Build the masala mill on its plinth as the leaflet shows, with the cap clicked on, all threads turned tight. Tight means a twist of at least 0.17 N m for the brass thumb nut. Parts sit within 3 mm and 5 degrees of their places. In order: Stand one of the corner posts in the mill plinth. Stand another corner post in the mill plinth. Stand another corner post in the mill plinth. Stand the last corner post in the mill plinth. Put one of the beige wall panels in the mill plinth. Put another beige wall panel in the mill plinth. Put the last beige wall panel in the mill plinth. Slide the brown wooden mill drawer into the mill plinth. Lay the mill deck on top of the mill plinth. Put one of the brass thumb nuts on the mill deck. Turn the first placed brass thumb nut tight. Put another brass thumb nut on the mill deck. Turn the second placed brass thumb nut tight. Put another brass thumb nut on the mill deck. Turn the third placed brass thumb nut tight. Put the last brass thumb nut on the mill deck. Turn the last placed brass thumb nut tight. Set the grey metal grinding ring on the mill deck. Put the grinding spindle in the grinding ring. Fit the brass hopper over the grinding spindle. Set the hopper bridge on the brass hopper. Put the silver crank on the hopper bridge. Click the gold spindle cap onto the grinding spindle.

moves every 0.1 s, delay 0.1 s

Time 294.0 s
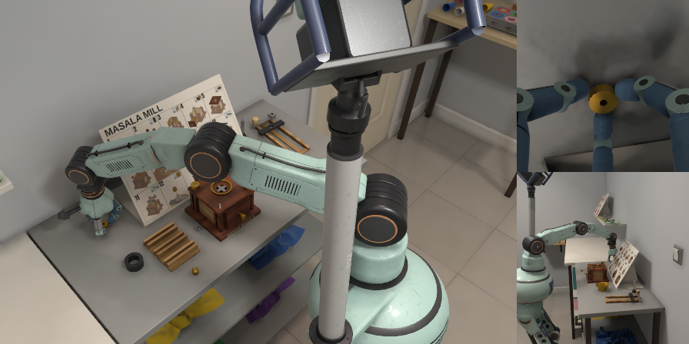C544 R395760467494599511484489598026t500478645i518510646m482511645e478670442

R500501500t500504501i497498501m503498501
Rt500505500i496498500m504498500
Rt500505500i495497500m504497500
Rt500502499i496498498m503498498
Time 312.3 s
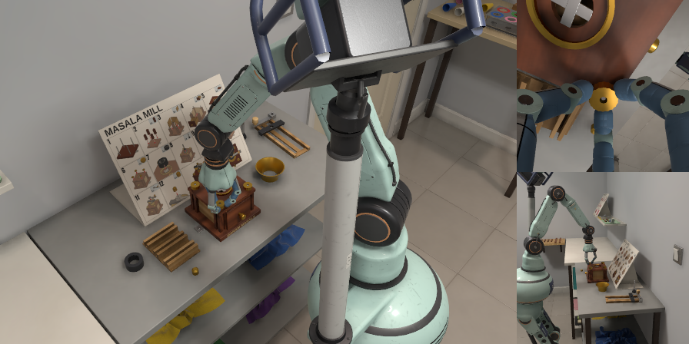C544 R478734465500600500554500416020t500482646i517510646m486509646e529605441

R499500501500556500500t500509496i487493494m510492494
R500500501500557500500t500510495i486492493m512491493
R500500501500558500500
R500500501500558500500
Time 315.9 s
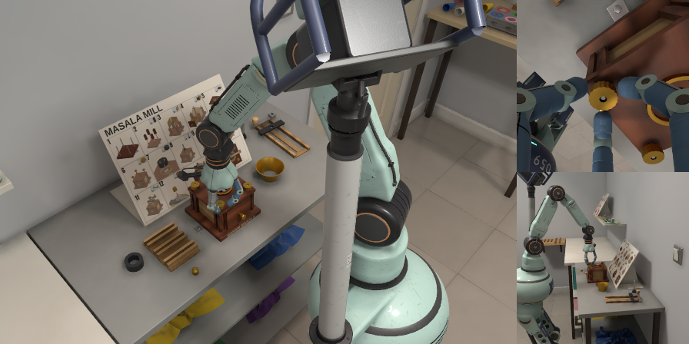C544 R479734465500600500513500599031t500476646i520512647m480512647e530605441

R500500501500442499500
R499500501500442499500
R499500501499442500500
R499500501499442500500
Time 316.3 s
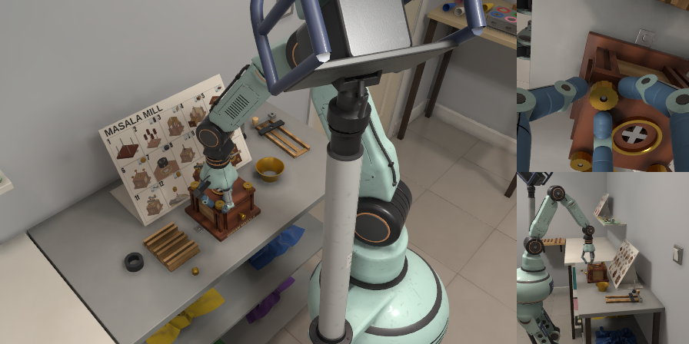C544 R478734465500600500432500574031t500476646i520512647m480512647e530605441

R499500500500442500500
R499500500501442500500
R499500499500442499500
R499500499500443499500
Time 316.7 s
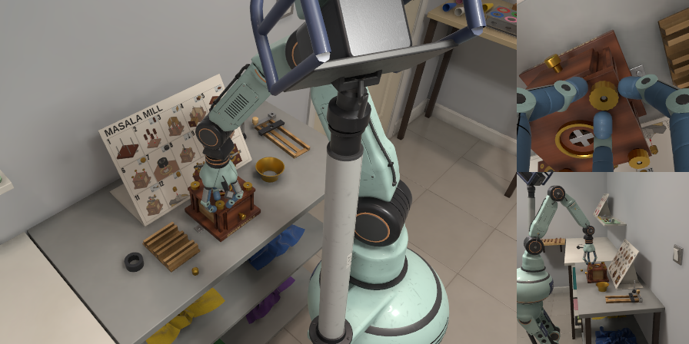C544 R478734466500600500400500496031t500476646i520512647m480512647e529605441

R499500500500442500500
R499500499500442500500
R499500499500441500500
R500500499500442500500
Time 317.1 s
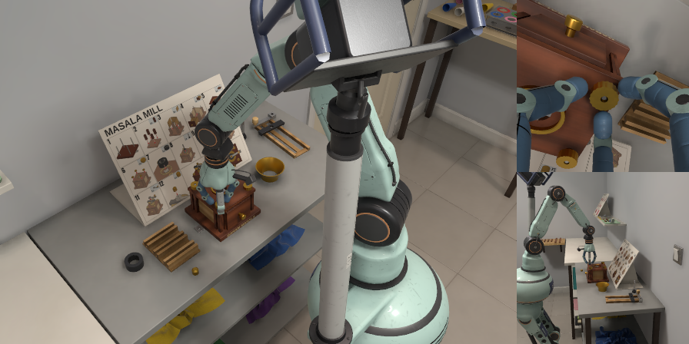C544 R478734465500600500439500421031t500476646i520512647m480512647e529605441

R500500499500442500500
R500501499500442499500
R500501499500443499500
R501500499500446500500
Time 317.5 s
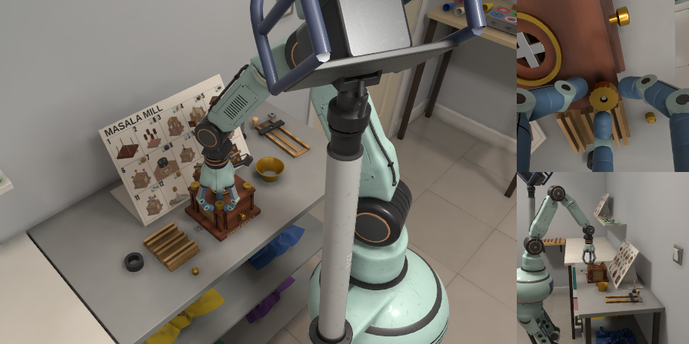C544 R478734465500600500522500402031t500476646i520512647m480512647e529606441

R501500499500452500500t500504500i495497500m505497500
R501500500500461500500
R500500500500472500500t500504500
R500500500500485500500t500504500i500499499m505497499
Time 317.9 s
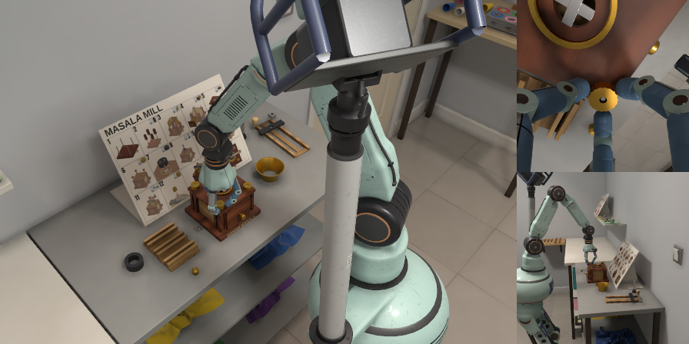C544 R478734464500600500577500436024t500479646i517511647m483510647e529605441

Rt500499500i500499499m505497500
Rt500499500m502499500
R500500500500500500500t500505498i493496497m505497497
Rt500509496i489493495m509495494
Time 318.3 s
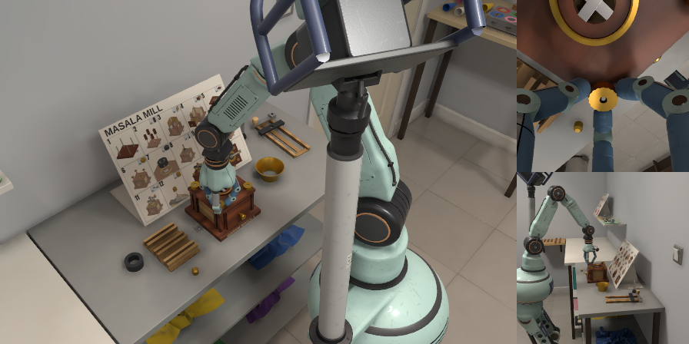C544 R478734464500600500582500443022t500479647i518511647m486508647e529605441

R500500500500502500500t500507497i491494496m507496496
R500500500500511500500t500508497i489493495m510495495
R500499500500521500500t500510496i486492493m512493493
R499499501500533501500t500511496i485492493m513492493
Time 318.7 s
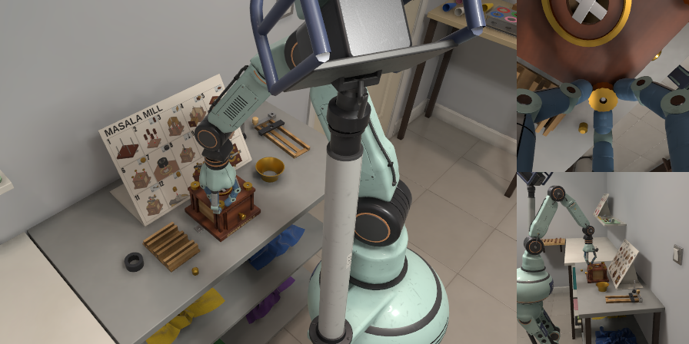C544 R478735464500600500572500430020t500481646i517510646m486508646e529605441

R499500501500544501500
R499500501500551500500t500511495i484491492m514492492
R499500501500556500500t500513494i482490490m516491490
R499500501500558500500t500514493i480489489m518490489
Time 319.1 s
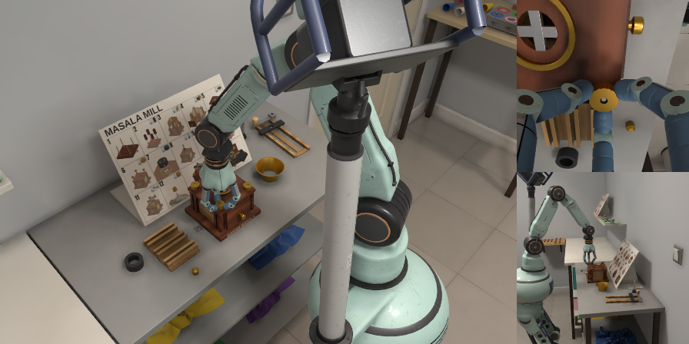C544 R478735465500600500505500400019t500482646i517510646m486508646e529605441

R500499501500557500500
R500499501500558500500
R500500501500559500500
R500500501500559500500
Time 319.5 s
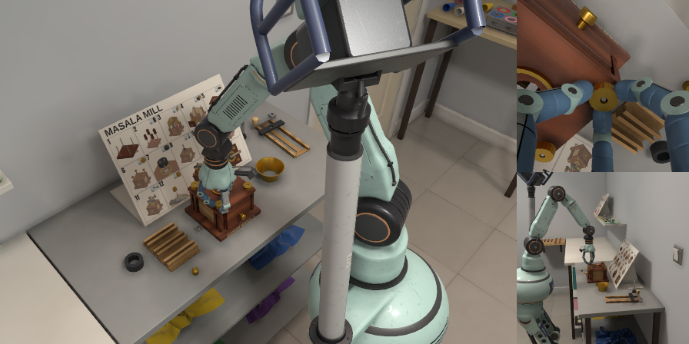C544 R478735465500600500427500431019t500482646i516510646m486507646e529606442

R501499501500558501500
R501499501500557501500
R501500501500558500500
R501500501500559500500i480488488m518492490
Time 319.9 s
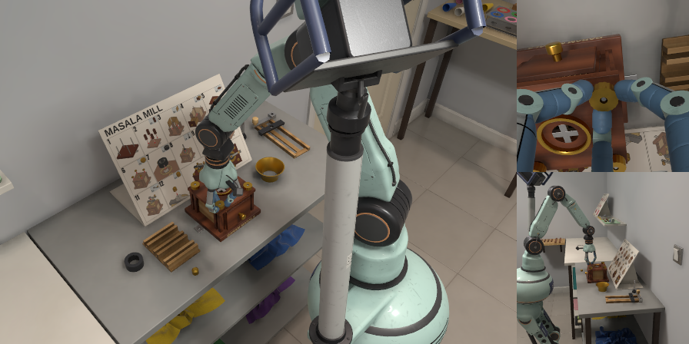C544 R478735465500600500401500511019t500482646i516510646m487507646e529606442

R501499500500559500500
R501499500500558500500
R501500500500557500500
R501500500500558500500
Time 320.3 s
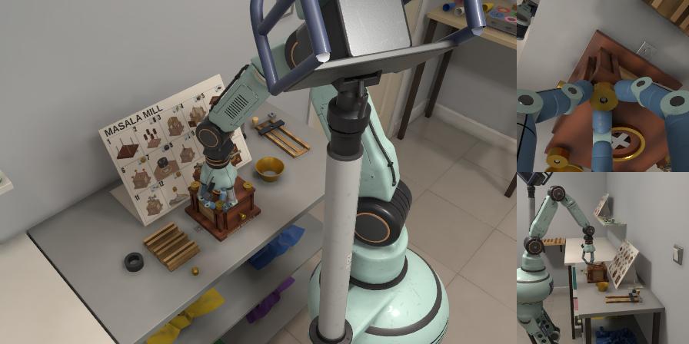C544 R479735465500600500445500583019t500482646i516510646m487507646e529605442

R501499500500558500500
R500500500501558500500
R500500499501558500500m518493490
R500499499500557501500
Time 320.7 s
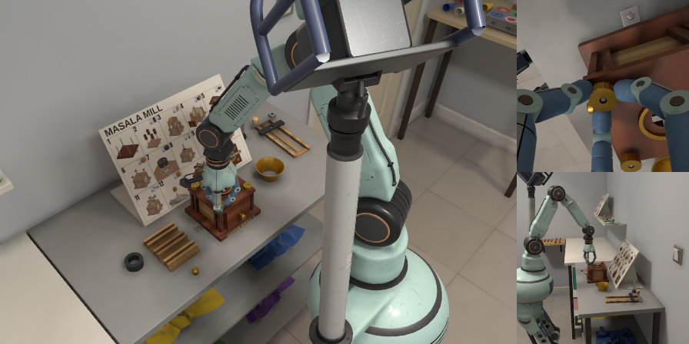C544 R479735465500600500528500596019t500482646i516510646m486507646e529605441

R500500500500558501500
R500500500500559500500
R500500499500557500500
R499500500500554500500
